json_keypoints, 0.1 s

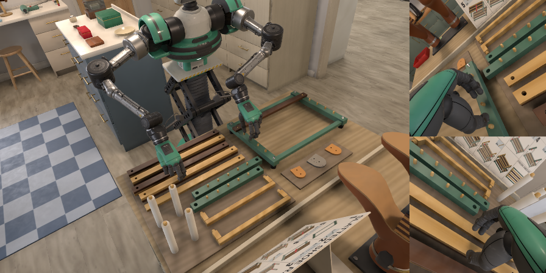R 554 -409 66, 1 0 -100, 100 -1 1, 37, tips 15 21 124, 24 72 126, 6 72 125, -10 40 66, -21 39 60. L 559 -73 85, 0 0 -100, -100 1 0, 36, tips 15 -22 124, 24 -72 125, 7 -72 126, -10 -40 66, -21 -40 59. Base. Camera 1259 -623 839, -68 34 -65, 52 85 -11
{"right": {"points": [553.7, -410.0, 186.4, 526.1, -409.1, 66.3, 582.8, -409.8, 66.6], "thumb": [14.8, 20.7, 124.5], "index": [23.7, 72.5, 125.7], "middle": [6.4, 72.3, 125.0], "ring": [-9.6, 39.9, 66.3], "little": [-21.0, 39.4, 59.6]}, "left": {"points": [558.5, -72.8, 205.0, 531.1, -72.8, 84.9, 586.7, -73.3, 85.1], "thumb": [14.8, -21.6, 124.4], "index": [23.5, -71.9, 125.2], "middle": [6.7, -72.5, 125.7], "ring": [-9.8, -40.1, 66.2], "little": [-21.1, -39.5, 59.3]}, "base": [0.0, 0.0, 0.000]}

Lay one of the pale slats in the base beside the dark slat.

{"right": {"points": [553.3, -410.1, 186.7, 525.7, -409.1, 66.5, 582.6, -409.8, 66.9], "thumb": [14.8, 20.8, 124.5], "index": [23.6, 72.5, 125.6], "middle": [6.4, 72.4, 125.0], "ring": [-9.7, 39.8, 66.3], "little": [-20.8, 39.5, 59.6]}, "left": {"points": [558.1, -73.1, 205.4, 530.7, -73.0, 85.3, 586.4, -73.6, 85.5], "thumb": [14.8, -21.7, 124.4], "index": [23.5, -71.8, 125.2], "middle": [6.6, -72.5, 125.7], "ring": [-9.9, -40.1, 65.7], "little": [-20.8, -39.5, 59.2]}, "base": [-2.6, -43.8, 0.000]}
